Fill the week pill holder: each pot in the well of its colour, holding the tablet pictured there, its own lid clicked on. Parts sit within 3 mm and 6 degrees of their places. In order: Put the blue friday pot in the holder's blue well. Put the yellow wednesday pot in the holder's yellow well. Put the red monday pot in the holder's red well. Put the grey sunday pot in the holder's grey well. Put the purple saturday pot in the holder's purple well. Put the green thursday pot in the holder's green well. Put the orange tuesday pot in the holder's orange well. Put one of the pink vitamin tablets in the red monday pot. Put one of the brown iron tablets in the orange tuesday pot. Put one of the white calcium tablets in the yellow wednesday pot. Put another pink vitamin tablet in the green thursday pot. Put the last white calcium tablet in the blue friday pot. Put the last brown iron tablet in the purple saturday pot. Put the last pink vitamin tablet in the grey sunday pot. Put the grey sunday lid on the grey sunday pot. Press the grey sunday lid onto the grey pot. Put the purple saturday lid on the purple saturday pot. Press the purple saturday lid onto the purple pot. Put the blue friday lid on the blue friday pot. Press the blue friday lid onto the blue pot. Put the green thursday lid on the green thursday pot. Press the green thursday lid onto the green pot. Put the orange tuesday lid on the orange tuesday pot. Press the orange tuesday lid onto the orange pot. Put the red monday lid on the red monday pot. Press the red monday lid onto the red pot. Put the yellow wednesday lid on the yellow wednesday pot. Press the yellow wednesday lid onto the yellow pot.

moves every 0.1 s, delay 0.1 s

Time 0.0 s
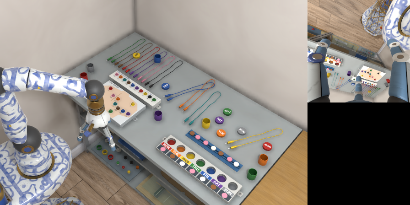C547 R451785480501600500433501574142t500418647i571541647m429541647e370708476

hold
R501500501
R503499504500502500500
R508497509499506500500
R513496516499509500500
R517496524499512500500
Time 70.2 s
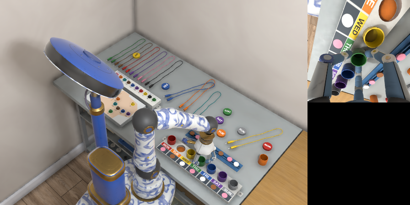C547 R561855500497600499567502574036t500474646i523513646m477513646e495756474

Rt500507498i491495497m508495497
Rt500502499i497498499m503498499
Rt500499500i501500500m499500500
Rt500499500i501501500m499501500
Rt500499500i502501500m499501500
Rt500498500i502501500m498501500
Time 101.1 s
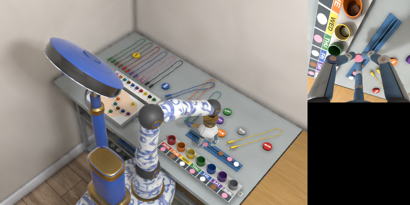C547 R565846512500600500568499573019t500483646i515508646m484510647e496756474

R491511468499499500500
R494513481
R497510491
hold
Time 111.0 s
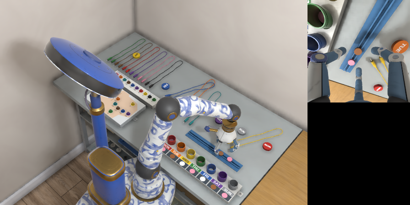C547 R588853515499600500568501573070t500457646i537521647m463521647e517759492

R500500500500501500500
hold
hold
R500508500500500499500t500503500i498499500m502499500
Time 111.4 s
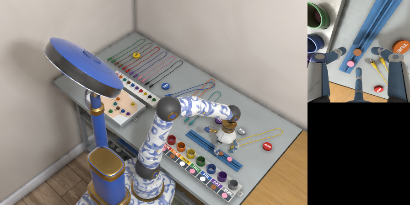C547 R588854515499600500569501572070t500457646i537521647m463521647e517759492

R500515500t500508500i493496500m507496500
R500515500t500512500i490494500m510494500
R500511500t500512500i489494500m510494500
R500506500t500512500i489494500m510494500
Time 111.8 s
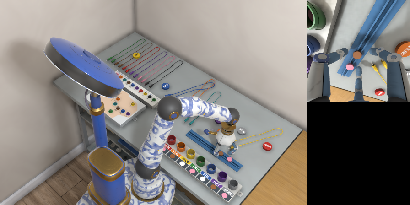C547 R588859515500600500569500572052t500466647i530517647m470517647e519760493

R500503500t500512500i489494500m510494500
Rt500512500i489494500m511494500
Rt500510500i490494500m511494500
R500500500t500503499i495497498m505497498
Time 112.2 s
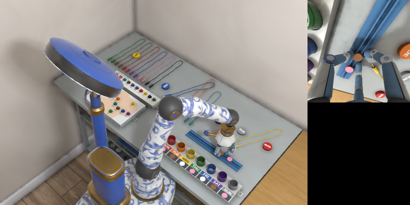C547 R588860516500600500569500572024t500481647i518510647m482511647e519760493

Rt500504498i494496497m506497497
R500498500
R500490500i495498498m505497498
R500480498
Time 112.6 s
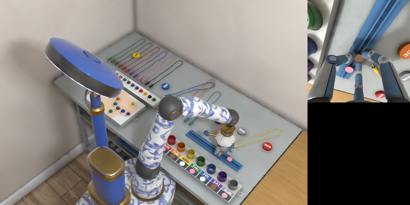C547 R588859516500600500569500572020t500483646i516509647m484509646e518759493

R499471488
R498467476
R496476464
R495488456500499500500
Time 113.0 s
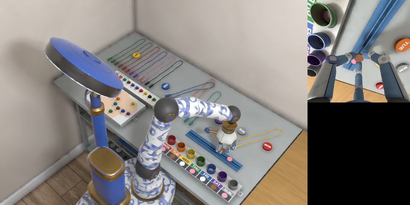C547 R587848509500600500569500572020t500483646i516509647m484509646e512757486

R495496452
R495499451
R495504456
R496507463499499500500
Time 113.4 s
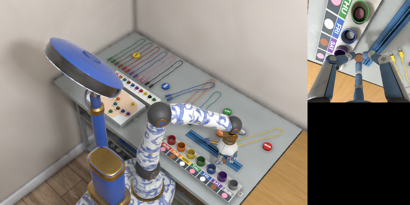C547 R585846488501600501568499573020t500483646i516509647m484509646e507756480

R497510474
R498512486
R500508494
hold
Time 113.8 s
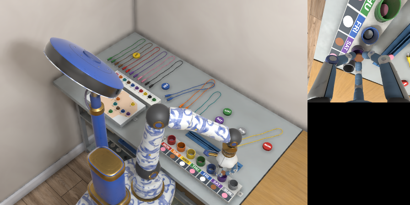C547 R583851479501600500568500574020t500483646i516509647m484509646e508756480

hold
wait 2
Rt500502499i498499499m502499499
Rt500499500i499500500m501500500
Ri501500500m499500500
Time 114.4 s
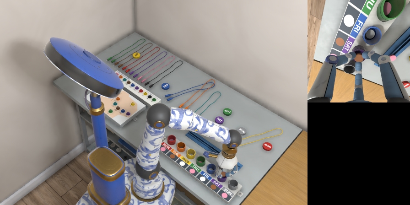C547 R583851479501600500568500574021t500482646i516509647m483510647e508756480

Rt500498500i502501500m499501500
Rt500498500m498501500
Rt500497500i503502500m497502500
Rt500494500i505503500m495503500
hold
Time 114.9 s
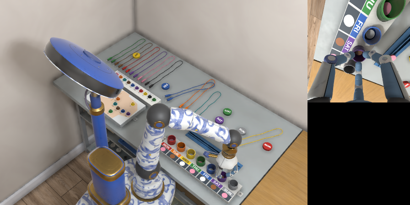C547 R583851479501600500568500574027t500479646i519511647m481511647e508756480

Rt500496500
hold
hold
hold
R502493505t500494500i505503500m496503500
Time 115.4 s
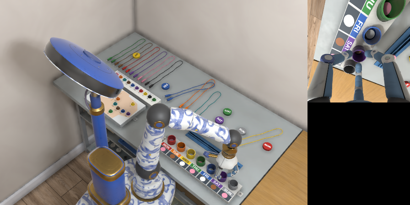C547 R583851479501600500568500574036t500474646i522513647m477513647e508756480

R506487512t500489500i510506500m491506500
R512488525t500485500i514508500m487508500
R517493537t500488500m489506500
R520498543500501501500
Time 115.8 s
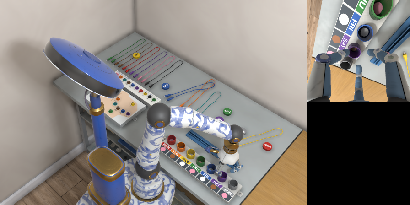C547 R587847486500600500568500574060t500461647i533519647m468519647e511757483

R520502543
R518508538501501500500
R515513531e517507521
R509516519
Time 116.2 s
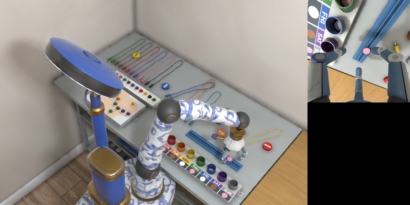C547 R595848503499600500569501573069t500457646i537521647m463521647e520760492

R504515509501501500500
R501509502
hold
hold
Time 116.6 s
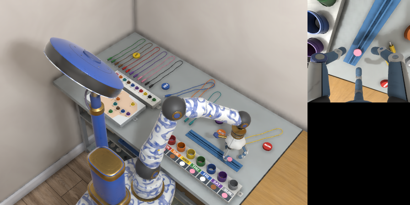C547 R597854507499600500569500572070t500457646i537521647m463521647e523761494

hold
hold
R500508499499499499500t500505500i495497500m505497500
R500515499t500511500i490494500m510494500
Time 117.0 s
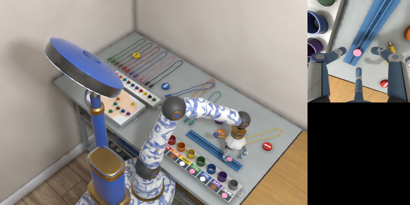C547 R597854507499600500569500572069t500457646i537521647m463521647e523761494

R500516499t500512500i489494500m511494500
R500512499t500512500i489494500m511494500
R500507500t500512500i489494500m511494500
Rt500512500i489494500m511493500
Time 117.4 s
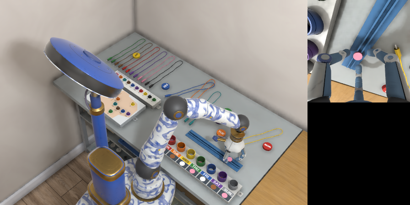C547 R597860507500600500569500573041t500471647i525514647m475514647e525762495

R500501500t500512500i489494500m511494500
Rt500503499i495497498m505497498
Rt500504498i493496497m507496497
hold
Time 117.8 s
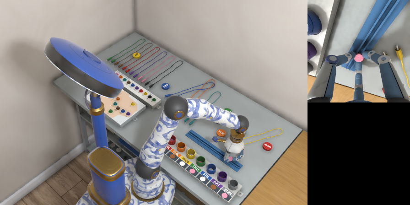C547 R597860507500600500569500573021t500481647i516509647m484509647e525762495

R500498500i495497498m505497498
R500489500
R500478498
R499470487
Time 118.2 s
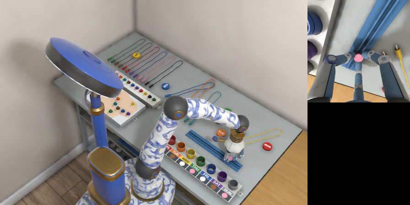C547 R597857507500600500569500573020t500481646i516509647m484508647e523761494

R499468474
R499477461500499500500
R499488454
R498496450
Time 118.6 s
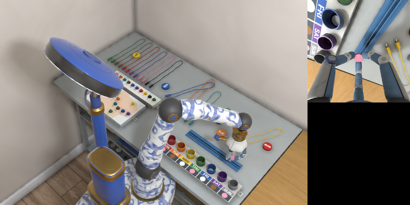C547 R596846494501600500568500573020t500481646i516509647m484508647e518759488

R497501451
R498504454
R499506461
R499510473
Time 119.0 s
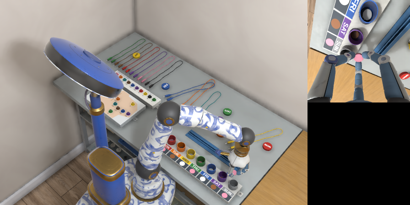C547 R595847474500600500568500573020t500481646i516509647m484508647e519759484

R499512484500499500500
R499509493
hold
hold
